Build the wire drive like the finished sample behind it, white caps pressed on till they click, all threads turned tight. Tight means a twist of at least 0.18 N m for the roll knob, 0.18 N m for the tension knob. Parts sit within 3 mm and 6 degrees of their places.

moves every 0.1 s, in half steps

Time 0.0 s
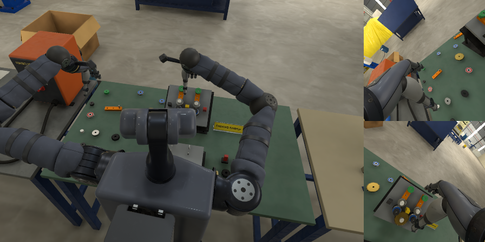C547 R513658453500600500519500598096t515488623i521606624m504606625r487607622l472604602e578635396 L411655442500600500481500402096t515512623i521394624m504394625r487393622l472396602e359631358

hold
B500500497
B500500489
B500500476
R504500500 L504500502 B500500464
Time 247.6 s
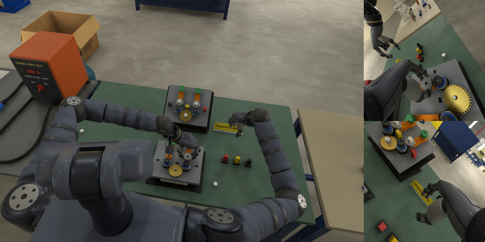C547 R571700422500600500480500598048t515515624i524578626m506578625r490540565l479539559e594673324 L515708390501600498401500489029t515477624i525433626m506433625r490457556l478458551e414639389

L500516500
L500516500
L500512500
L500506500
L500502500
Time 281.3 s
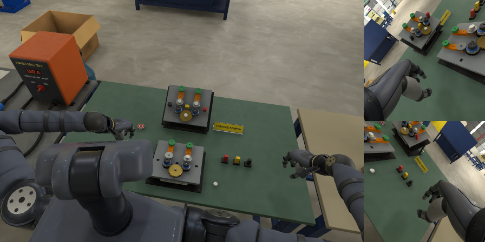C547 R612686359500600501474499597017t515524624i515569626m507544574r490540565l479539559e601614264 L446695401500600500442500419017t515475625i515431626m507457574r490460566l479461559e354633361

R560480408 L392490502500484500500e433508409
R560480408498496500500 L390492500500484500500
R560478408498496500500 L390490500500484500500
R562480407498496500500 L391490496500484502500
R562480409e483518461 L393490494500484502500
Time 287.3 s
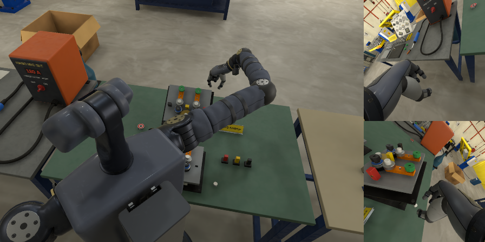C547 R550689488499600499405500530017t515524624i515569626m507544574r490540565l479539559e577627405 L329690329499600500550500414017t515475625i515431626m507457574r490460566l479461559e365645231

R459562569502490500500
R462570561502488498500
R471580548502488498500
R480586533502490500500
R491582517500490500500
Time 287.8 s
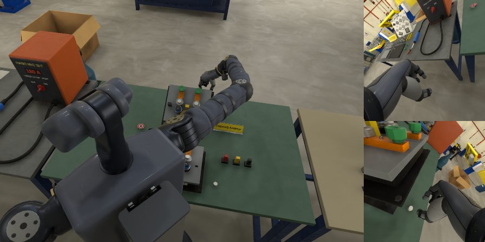C547 R543707501500600500402500521017t515524624i515569626m507544574r490540565l479539559e565642424 L329690329499600500550500414017t515475625i515431626m507457574r490460566l479461559e365645231

R496574506500492500500
R500560500
R500546500502498498500
R502524500
hold
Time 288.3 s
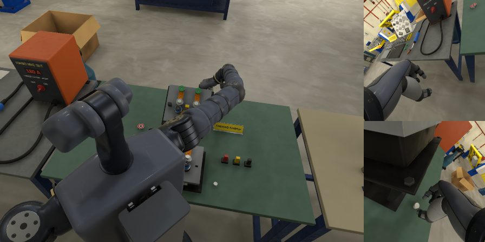C547 R543721502500600500401500517017t515524624i515569626m507544574r490540565l479539559e559649428 L329690329499600500550500414017t515475625i515431626m507457574r490460566l479461559e365645231

hold
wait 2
R498500500
R498506500
R498518498
R498528498500500502500
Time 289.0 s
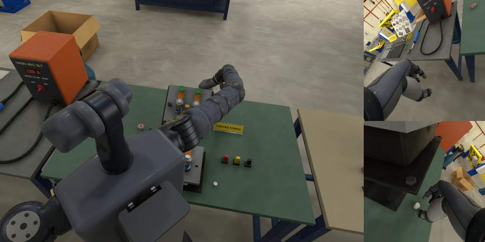C547 R542723502500600500401500517017t515524624i515569626m507544574r490540565l479539559e559649428 L329690329499600500550500414017t515475625i515431626m507457574r490460566l479461559e365645231

R500530498
R500524500
R500520500
R500512500
hold
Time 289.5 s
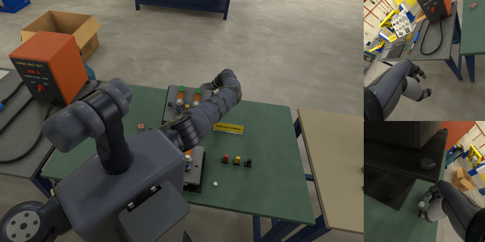C547 R542729502499600500401499517017t515524624i515569626m507544574r490540565l479539559e557653429 L329690329499600500550500414017t515475625i515431626m507457574r490460566l479461559e365645231

hold
hold
Rt500505500i500495500
hold
Rt500505500i500494500
Rt500504500i501494500
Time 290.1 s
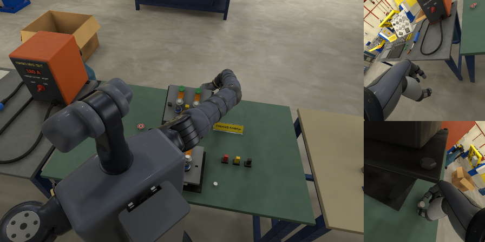C547 R542729502500600500401499517009t515530624i515564626m507544574r490540565l479539559e557653429 L329690329499600500550500414017t515475625i515431626m507457574r490460566l479461559e365645231

Rt500504500i501494500
Rt500504500i501494500
Rt500502499i500497499
Rt501507498i501492497m500500499r500501499l500500499
Rt501512496i502488495m500500497r500500497l501500497
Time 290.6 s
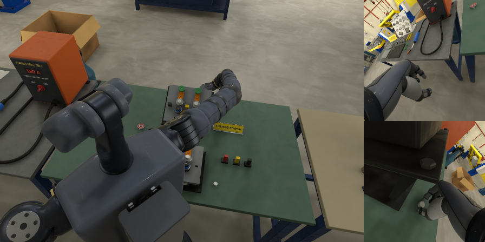C547 R542729502499600500401499517006t515531624i516560626m507544574r490540565l479539559e557653429 L329690329499600500550500414017t515475625i515431626m507457574r490460566l479461559e365645231

Rt501513496i502488496
R500488498t501514496m500500497r500500497l501501497
R500468498t501513496m500500497r500500497
R500442500i501488496m500500497l500500498
R498422500m500500497r500500497l500500498
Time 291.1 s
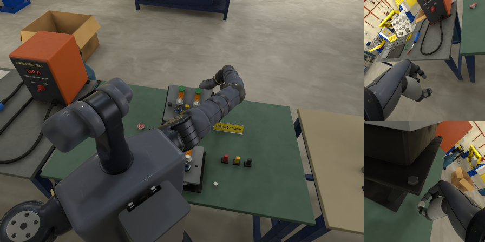C547 R542723502500600500401500517005t515532624i516560625m507544569r490540561l479540555e560649428 L329690329499600500550500414017t515475625i515431626m507457574r490460566l479461559e365645231

R502406498
R508396495i502487496m500500497r500501497l500501498
R523398486
R546412471m500500497l500501498
R569438455m500500497r499501499
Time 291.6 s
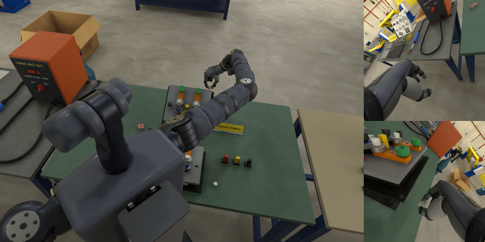C547 R549695497500600501401500517005t515532624i516560626m507544565r490541557l478541552e567639421 L329690329500600500550500414017t515475625i515431626m507457574r490460566l479461559e365645231

R582468444498498500500
R583490432e536466443
R572500419m500501499r500502499e539460435
R551502406500500500500e542454417
R528500394e543462403
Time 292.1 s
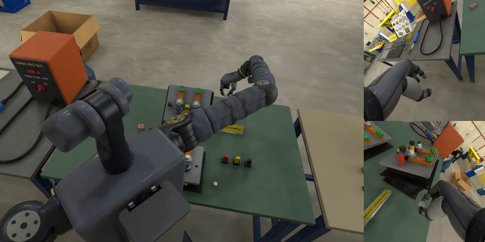C547 R567693476500600500401500516005t515532624i516560626m507545562r490543556l478541551e578627404 L329690329499600500550500414017t515475625i515431626m507457574r490460566l479461559e365645231

R506500391e540480393
R494504394e533490395
R490512411
R491522432
R493522460
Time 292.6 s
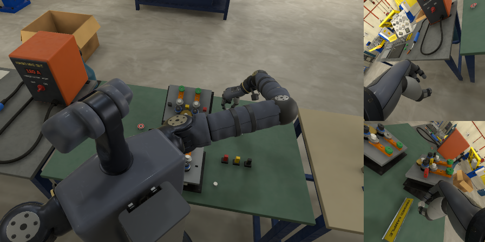C547 R566696453500600500401500516005t515532624i516560626m507545562r490543556l478541551e585623379 L329690329499600500550500414017t515475625i515431626m507457574r490460566l479461559e365646231

R497512484
hold
hold
hold
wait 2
B497500495
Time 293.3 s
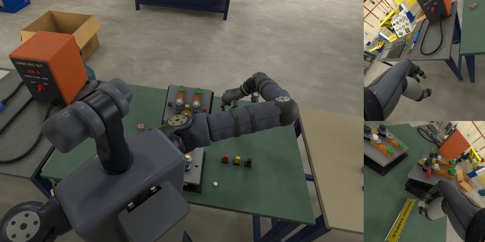C547 R565697451500600500401500516005t515532624i516560626m507545562r490543556l478541551e585623378 L329690329499600500550500414017t515475625i515431626m507457574r490460566l479461559e365646231

B492500485
B487500472
R506500496 L504498498 B482501461
R506500496 L504498500 B476501452
B472501444
